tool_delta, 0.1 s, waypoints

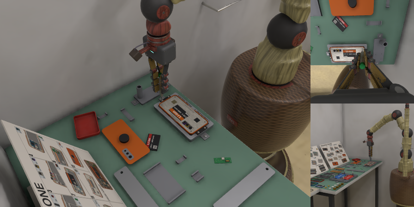R -4 612 662, 2 100 1, -63 1 78, 11. Base. Camera 1567, -3 72 69, 100 4 0

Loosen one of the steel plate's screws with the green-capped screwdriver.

R500500504500500499489 B500499500
